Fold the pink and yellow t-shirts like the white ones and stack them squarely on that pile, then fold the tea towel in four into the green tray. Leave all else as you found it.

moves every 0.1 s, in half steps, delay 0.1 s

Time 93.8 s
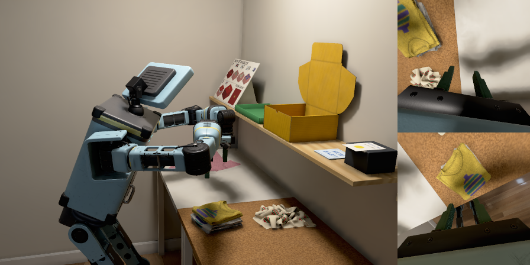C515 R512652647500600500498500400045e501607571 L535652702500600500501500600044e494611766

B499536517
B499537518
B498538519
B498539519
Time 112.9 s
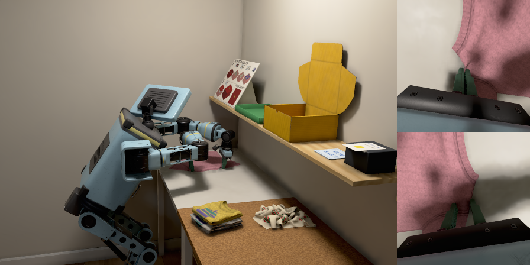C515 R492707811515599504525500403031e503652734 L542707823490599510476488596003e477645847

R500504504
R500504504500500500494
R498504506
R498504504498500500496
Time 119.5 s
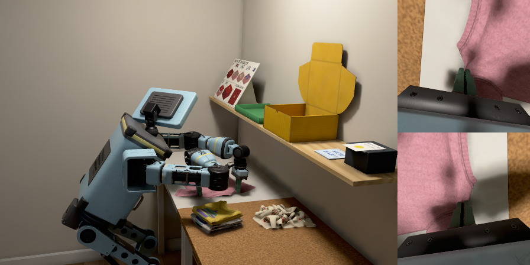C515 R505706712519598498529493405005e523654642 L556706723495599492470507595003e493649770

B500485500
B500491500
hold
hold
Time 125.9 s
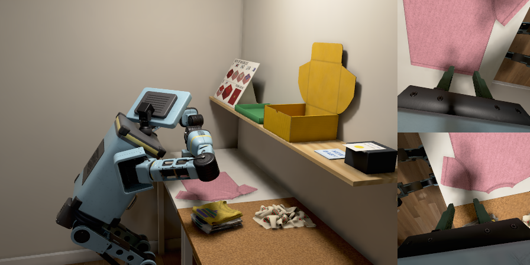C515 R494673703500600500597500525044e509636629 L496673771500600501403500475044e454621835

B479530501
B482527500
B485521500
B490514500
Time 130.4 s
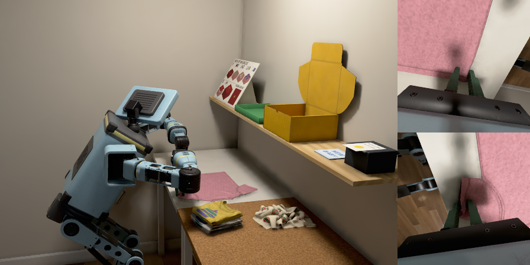C515 R479707714501600500597499525016e492655638 L478707780501600500403501475017e445636847

R506504502500500502496 L506504502498500502495
R506504502 L506504502
R506504500500500500494 L506504502500500500494
R506504502498500500494 L508504504500500500494
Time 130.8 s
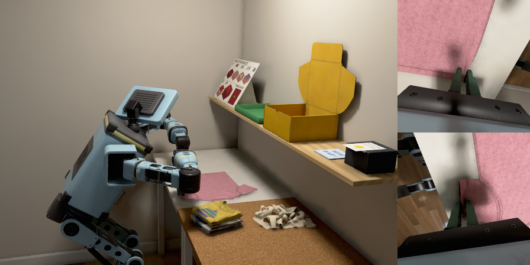C515 R480707714500600501597500525006e492655638 L479707780500600500403500475006e445637847

R508504502 L508504504
hold
hold
L502504500500500500490
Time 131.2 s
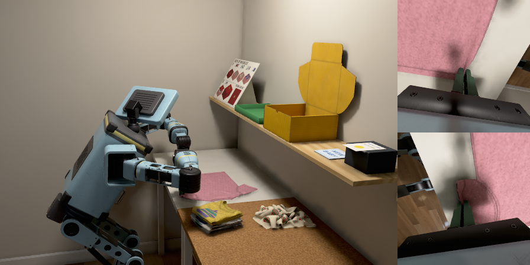C515 R481707715500600500597500525003e493655638 L480707780500600500403500475005e445637847

hold
hold
R504492500500500502500 L502498502500500504500
R508480502500500506500 L504492502498500506500
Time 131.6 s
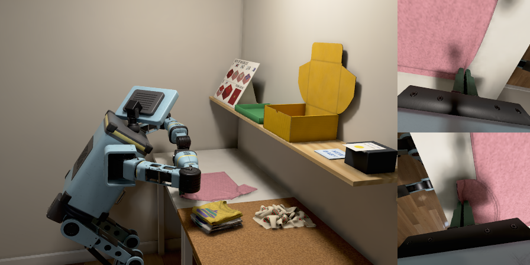C515 R481707715500600500597500525003e493655638 L480707780500600500403500475004e445637847

R512474504498500506500 L506488500498500506500
R512472504498500506500 L504490502498500506500
R514470504498500506500 L504490502498500506500e500492498
R516472504498500508500 L506490502498500508500
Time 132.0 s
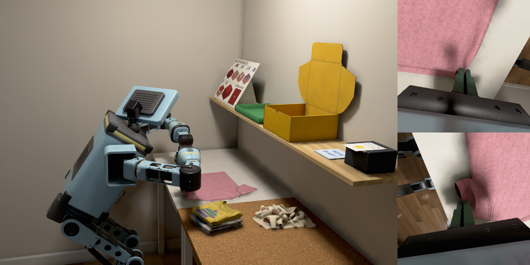C515 R483701715495600499597505525003e493653639 L481705781495600498403495475004e446637847

R520472506496500508500 L508488502498500508500
R524472508496500508500 L508488502498500508500
R526472508498500508500 L508490502498500508500
R530474508498500510500 L510490502498500510500
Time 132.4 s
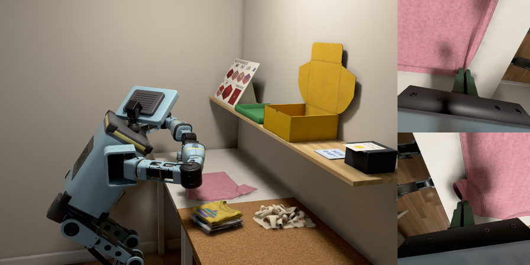C515 R488695717489599497596511525003e494650641 L483702781489599497404489475004e446636846

R534476510498500510500 L512490504498500510500
R538478512496500508500e506486522 L514492504496500510500
R540480511496500508500e506486524 L514494504496500510500
R540484511498500510500e506488526 L514494504498500510500
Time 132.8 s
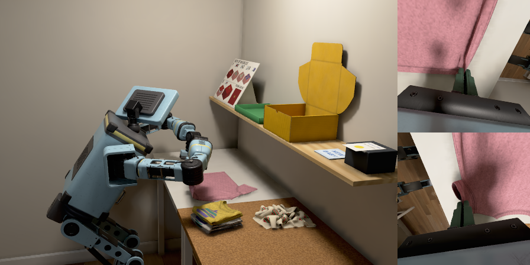C515 R496690719482598495595519524003e495648645 L485700782482598495405481476004e448636844

R542490511498500510500e506486526 L516494504498500510500
R544494511496500508500e504476526 L516496504498500508500
R546498513496500508500e504482528 L516498506498500508500
R546500513498500510500e506486536 L516498504496500510500
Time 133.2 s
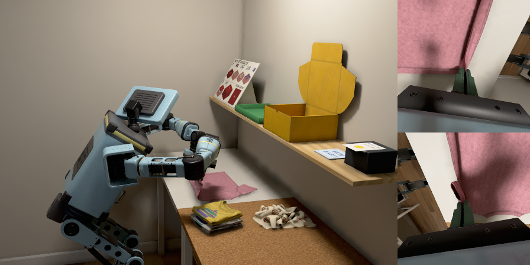C515 R505687721475597493594526524003e496645650 L489699783475597494406474476004e450637842

R542508511498500510500e504488532 L514504504496500512500
R542508511498500508500e504494534 L514502504498500510500
R540514511496500508500e504504538 L514504504498500508500
R538522510496500510500e505502542 L514506504498500508500
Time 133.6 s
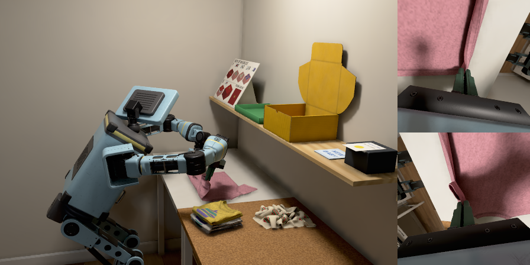C515 R515689723467594492591534523003e498642658 L492700783467594492409466477004e452639839

R534522510498500508500e502494538 L512506504498500510500
R532524510498500508500 L510508504498500510500
R528524508498500508500 L510508504498500508500
R524528508498500508500 L508508502496500508500
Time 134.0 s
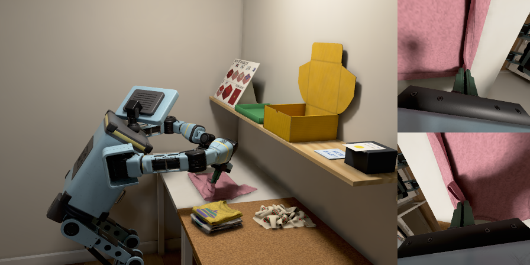C515 R522694725460591490588541523003e499643667 L495701784461592490411460477004e455642836

R522528506498500506500 L506510500496500508500
R518528506498500506500 L506510502498500508500
R516526504498500506500 L506508502500500508500
R512526504496500506500 L504508502498500506500
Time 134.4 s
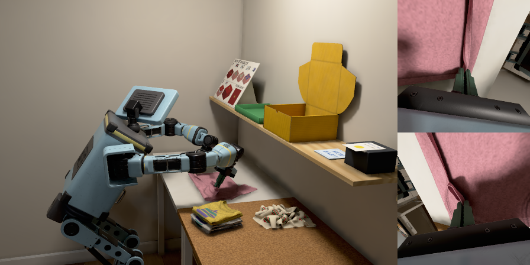C515 R527700727455589489586546522003e499647675 L496703784455589488414454478004e457644833

R510524504498500506500 L504508500498500506500
R506520502498500506500 L502508500498500506500
R504512500
hold
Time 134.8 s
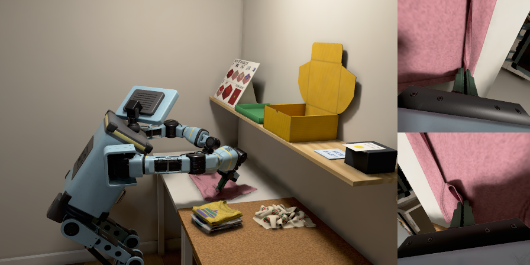C515 R529705727451586487584550521003e499651681 L497705785451587487416450478004e458647831

L500500500
hold
R500500500500500498500 L502500500500500500516
R504500500502500494500 L502500502502500494500
R508498502504500490517 L504498502504500488500
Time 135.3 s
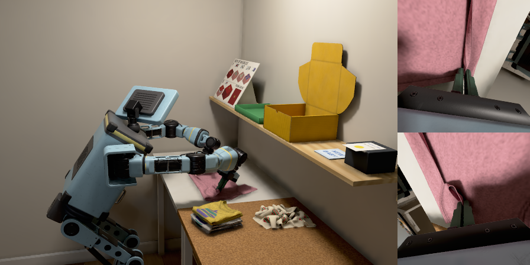C515 R529705727452587487584550521003e498651682 L497705785452587487416450478011e458647831

R510498502504500486500 L506498502504500486500
R510498504506500482500 L508498502504500484500
R510498504506500484500 L508498502504500484500e490480512
R510498502504500486500 L506498502504500486500
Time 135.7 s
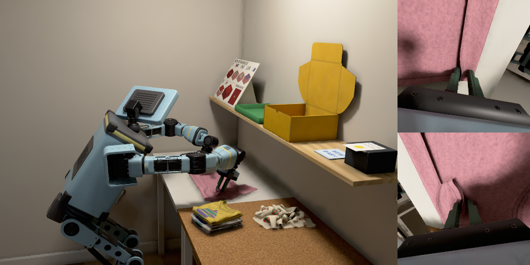C515 R531704728461592490589540523020e499649677 L498704785461591490411459477020e456645833

R510500504504500484500 L508500502506500484503
R512502504506500480503 L512502504506500480500
R514500504508500478500 L514500504506500478500
R514500504506500480504 L514500504506500478500
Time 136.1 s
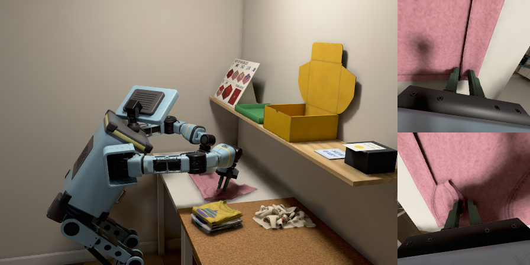C515 R533704728473596493593528524021e499647672 L500704785473596493407472476023e455641836

R514500504506500482500 L514498504504500480500
R514500504506500484500 L514498506504500484500
R516498504504500486500 L516500504504500486503
R516498504504500486500 L516500504504500488500
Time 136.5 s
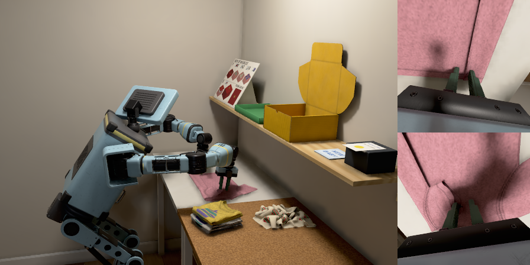C515 R536704729487599497596513525025e499646667 L503704786488599497404487475023e453639838

R516498506504500488500 L516498506504500488500
R518498504504500488503 L518498504504500488500
R518498506502500490500 L518498504502500490500e500490498
R518496506502500494507 L518496506502500494506
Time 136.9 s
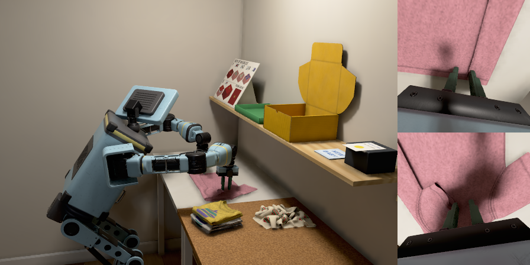C515 R540704730497600499597503525025e499645666 L507704787497600499403497475026e452638839

R518490508 L520490508
R520486506500500498504 L520486506500500500504
R520478510 L520478506
R520472512500500500504 L522472508500500500504
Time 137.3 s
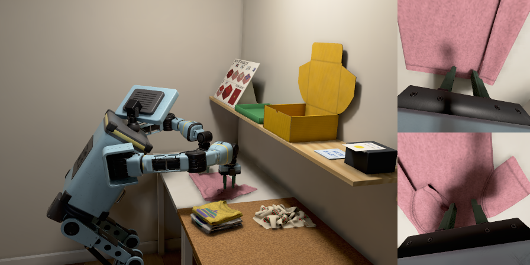C515 R544702731500600500597500525036e499644668 L511702788500600500403500475036e453637837

R522466512 L524468510
R524464512500500500504 L526464508500500498504
R526460512 L526460508
R524462512 L524460510
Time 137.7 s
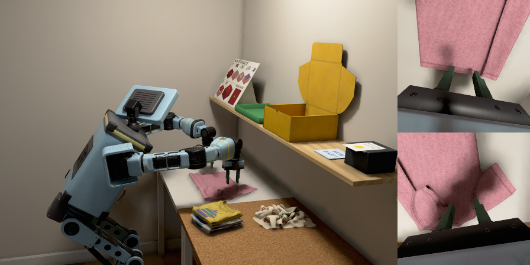C515 R549695734500600500597500525044e498641675 L516695790500600500403500475044e454635835

R516476510 L516476508
L506494502
hold
hold
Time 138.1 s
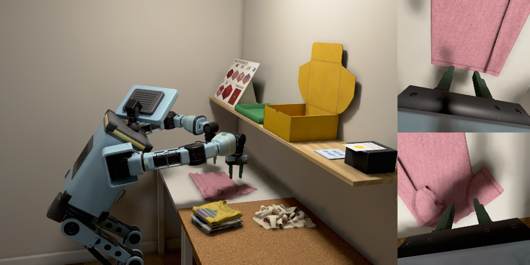C515 R553690735500600500597500525044e498639681 L520690791500600500403500475044e455633833

B501500500
B510501500
L500500500 B525503500
L506504502500500502500 B539504500
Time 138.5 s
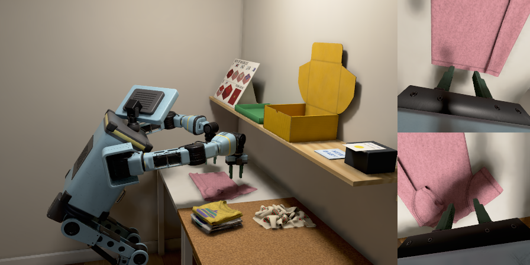C515 R553689736500600500597500525044e499639681 L521689792501600500403501475044e456633833

B545505500
B542505500
B530503500
B513501500
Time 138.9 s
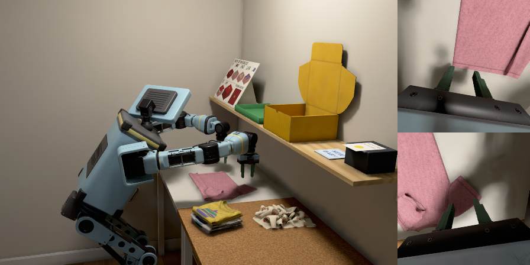C515 R571690742500600500597500525044e516639688 L539690798499600500403499475044e473633839

hold
hold
hold
L502502502
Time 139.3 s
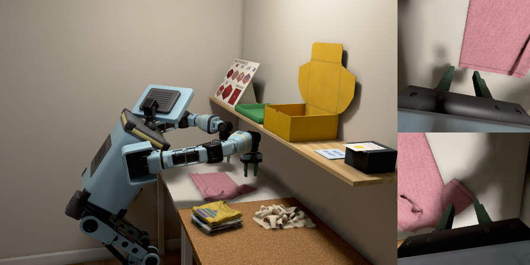C515 R573689743500600500597500525044e519639689 L541689799500600500403500475044e476633840

hold
hold
hold
hold
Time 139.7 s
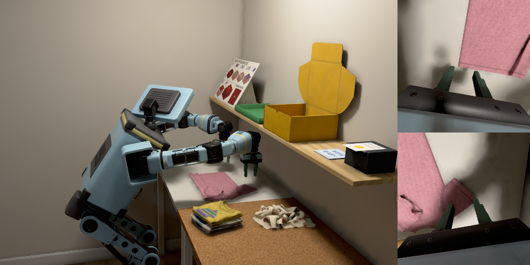C515 R573690743500600500597500525044e519639689 L541689799500600500403500475044e476633841

R500500500
R500502500 L500502500
R504510500 L502510500
R508520500 L504520500
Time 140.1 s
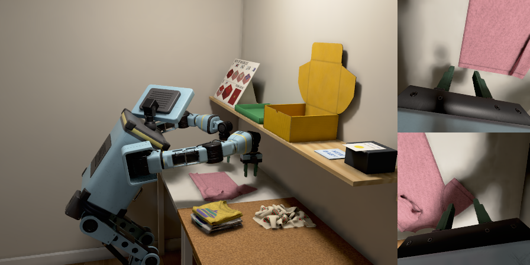C515 R574690743500600500597500525044e519639689 L541690799500600500403500475044e476633841

R510528502 L506528500
R510532502 L508532500
R508534502 L506534500
R508534500 L504536500
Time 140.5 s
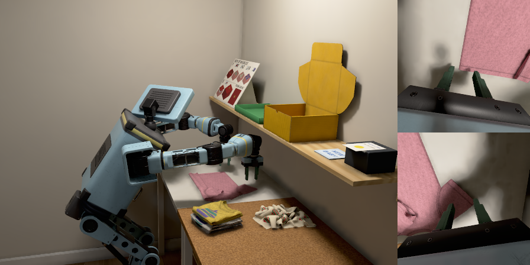C515 R575695743500600500597500525044e519642691 L542695799500600500403500475044e477637840

R504534500 L502534500
R502532500 L502532498
R500530500 L500528498
R500526500 L500526500e500506500
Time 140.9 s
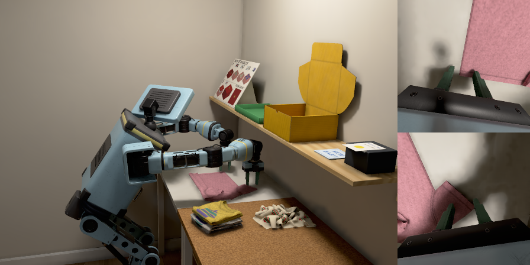C515 R577702743500600500597500525044e519646692 L543703799500600500403500475044e478641840

R500520500 L500522500
R500516500 L500514500
R500510500 L500508500
L500504500
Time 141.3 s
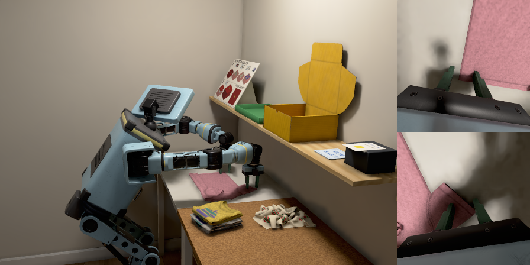C515 R577707743500600500597500525044e519649692 L543707799500600500403500475044e478642840

hold
hold
R498506500500500500496 L498504500500500500496
R496506500500500500491 L496504498500500500492
R494506498 L496504498
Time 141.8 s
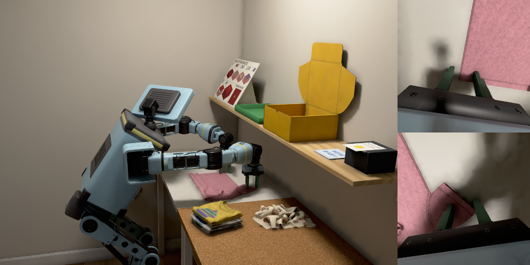C515 R576707743500600500597500525043e519649692 L543707799500600500403500475043e478642840

R496506498500500500494 L496504500500500500495
R496506498 L494504500
R496506498500500500497 L496504500500500500495
R496506498 L496504498
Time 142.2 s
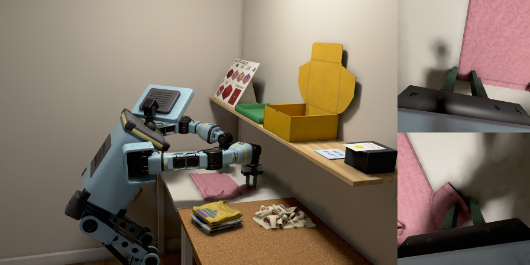C515 R575707743500600500597500525029e519649690 L541707799500600500403500475030e478642840

R496506498500500500495 L496504500500500500495
R494506498 L494504500
R496506498500500500496 L496504500500500500496
R496506498 L496504498
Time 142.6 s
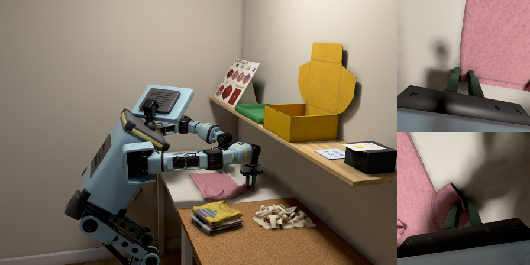C515 R574707743500600500597500525020e520648688 L540707798500600500403500475020e477642841

R496506498498500500495 L496504498500500500496
R494506496 L494504500
R494506496500500500494 L494504500500500500494
R494506496500500500494 L494504498500500500494
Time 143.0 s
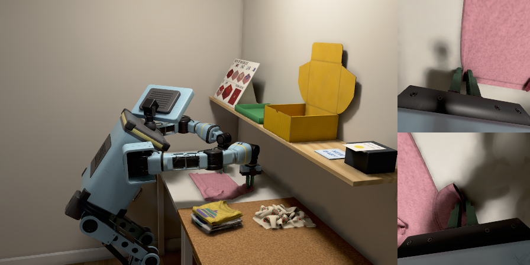C515 R573707743500600500597500525011e520648687 L539707798500600500403500475012e477642842

R494506496 L494504498
R494506498 L494504498
hold
hold
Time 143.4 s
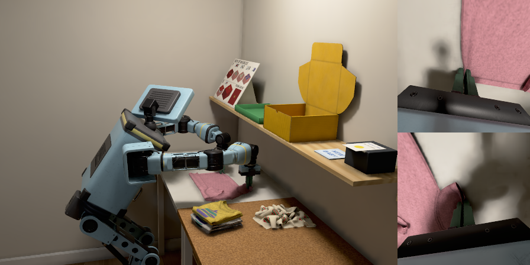C515 R572707742501600500597499525003e520648685 L538707798500600500403500475005e476642843

hold
R496492498500500500500 L498498500502500498500
R492480496502500496500 L496492500502500496500
R490470496502500494500 L496488500502500494500
R486468496502500494500 L496486498502500492500
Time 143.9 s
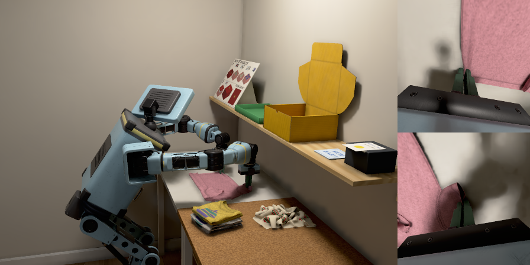C515 R571705742502600500597498525003e520647683 L538707798501600501403501475005e476641843

R484470496502500494500 L494486498502500492500
R482468494502500492500 L492488498502500494500
R478468492502500492500 L492488498502500492500
R476468492502500492500 L492488498502500492500
